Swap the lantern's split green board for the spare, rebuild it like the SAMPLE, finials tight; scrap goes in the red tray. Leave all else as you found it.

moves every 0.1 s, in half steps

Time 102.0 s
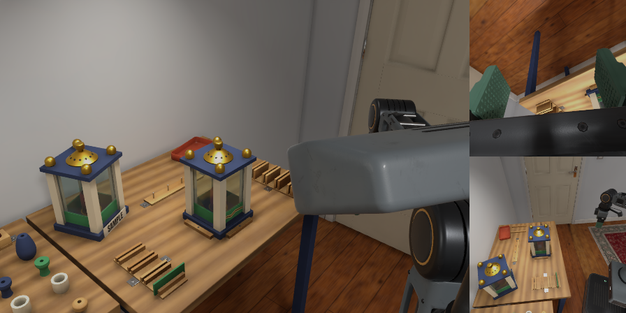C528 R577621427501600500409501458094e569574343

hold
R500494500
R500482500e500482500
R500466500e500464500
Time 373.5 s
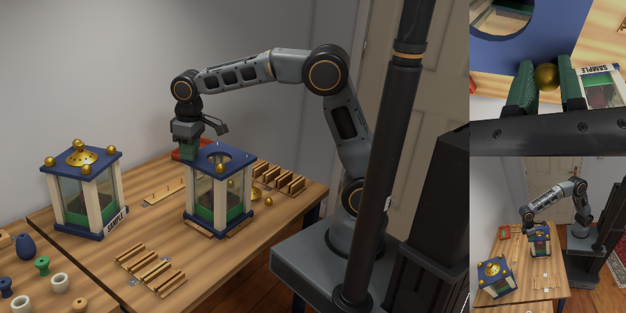C528 R472630493499600501460500408024e552562469

R506502499498622499500
R504502498498620499500
R503500499497620498500
R503500499497622498500
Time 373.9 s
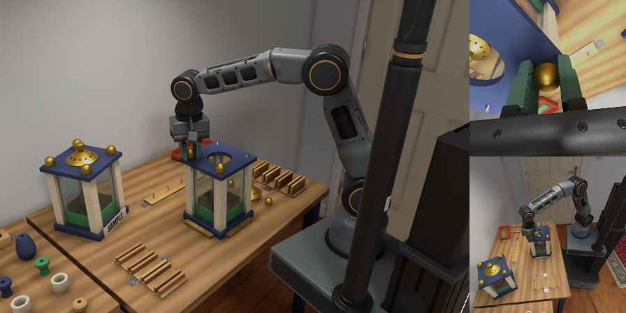C528 R473631493500600500403500474024e552562469

R503500499498622499500
R501500498500622500500
R501500498498620499500
R501500498498620499500
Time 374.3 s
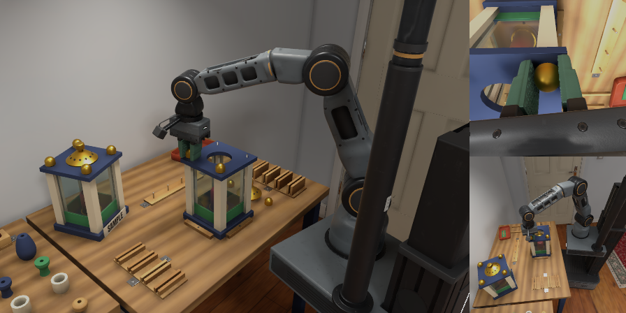C528 R473631493500600500419500559024e552562469

R501500498498622499500
R500500500498622499500
R500500500498614499500
R500500500498572499500
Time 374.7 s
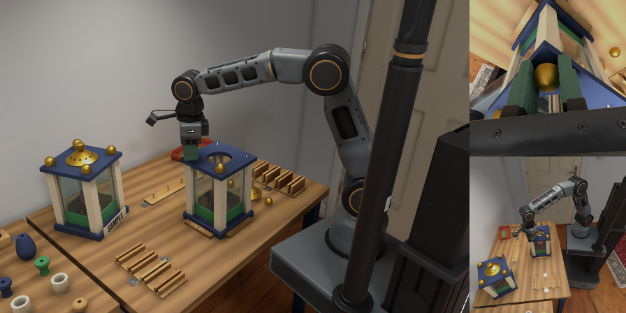C528 R473631493499600500494500600024e552561469

hold
R500500500498504499500
hold
hold
R500500500500500500510
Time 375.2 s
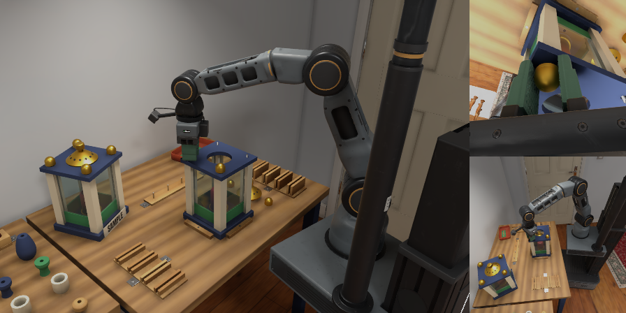C528 R473631493500600500506500600024e552561469

R500500500500500500509
hold
hold
R500500500500492500500
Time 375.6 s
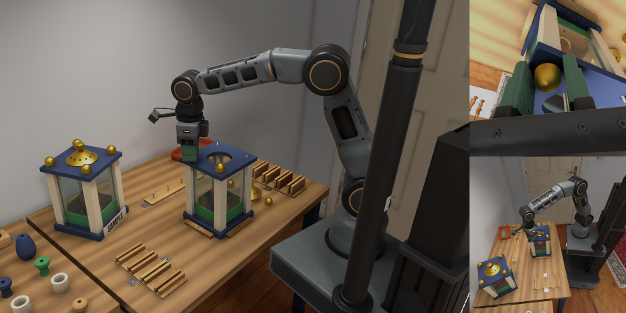C528 R473631493500600500506500600033e552561469

R500500500500450500500
R500500500500406500500
R500500500500384500500
R500500500500378500500
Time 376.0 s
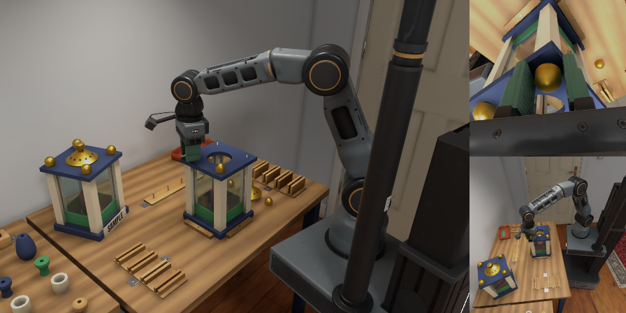C528 R473631493500600500451500587033e552562469

R500500500500378500500
R500500500499378502500
R500500500499378502500
R499500502502380501500
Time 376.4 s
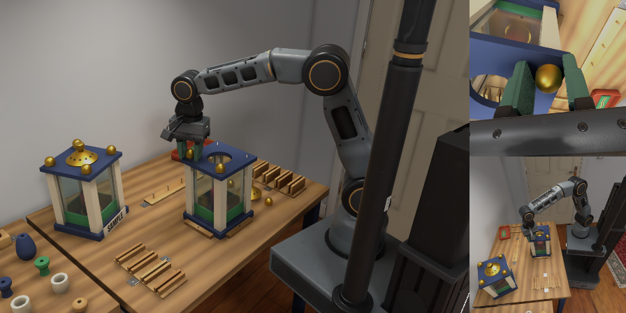C528 R473631493500600500401500515033e552562469

R499500502502380501500
R500500500500380500500
R502500501500378500500
R500500500502378501500
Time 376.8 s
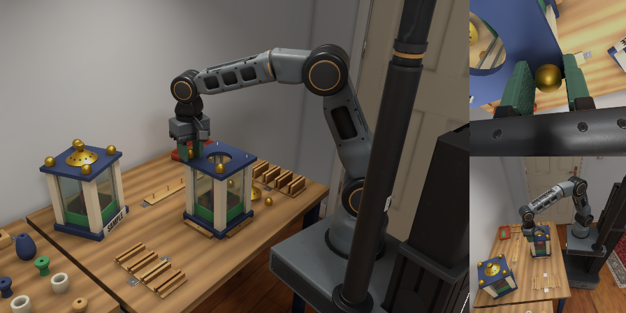C528 R473631493500600500426500433033e552562469

R500500500501380503500
R500500500500378500500
R502500501500378500500
R500500500500380500500
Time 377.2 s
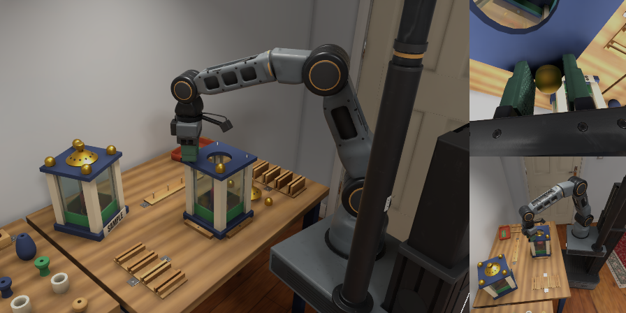C528 R473631493500600500506500400033e552562469

R500498500502380501500
R500500500502378501500
R500500500502378501500
R500500500500380500500
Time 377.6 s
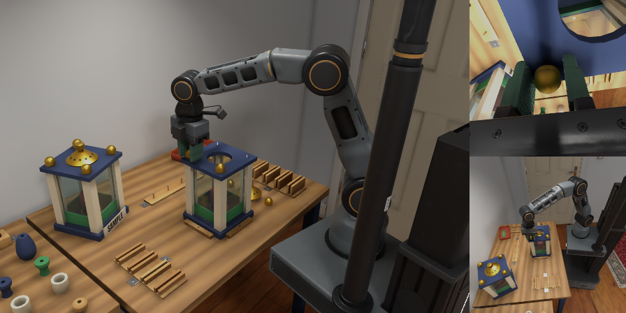C528 R473631493500600500582500442033e552562469

R500500500500380500500
R500500500500380500500
R500500500501378503500
R500500500501378503500
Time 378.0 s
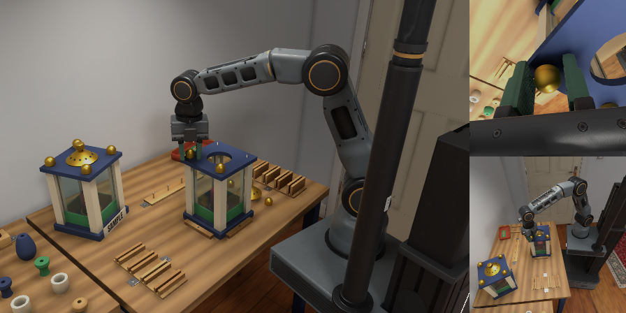C528 R473631493500600500596500527033e552562469

R502500501502378501500
R500500500500388500467
R500500500500430500500
R500500500500474500500
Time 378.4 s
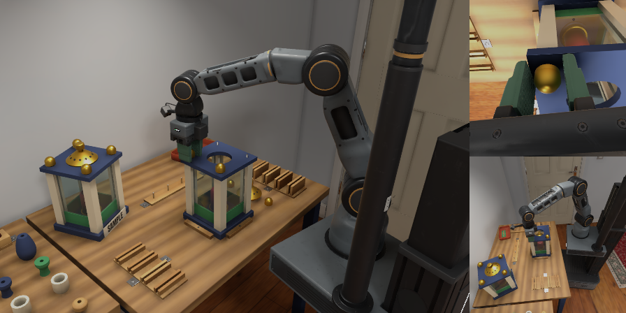C528 R473631493500600500552500585033e552562469

hold
R500498500500500500500
hold
R500500500500508500500
